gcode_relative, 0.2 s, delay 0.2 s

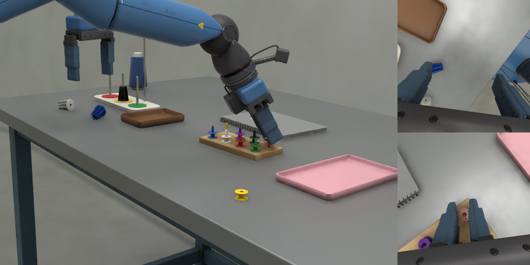R 756 -265 39, 49 -15 -86, -28 -96 0, 19. L 514 78 126, 1 0 -100, -90 -43 -1, 94. Camera 87 -1111 323, 49 83 -26, 86 -51 2

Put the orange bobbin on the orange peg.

T1 G91 G1 X-0.2 Y0.0 Z-1.3 A0.0 B0.0 C0.0 S34.5
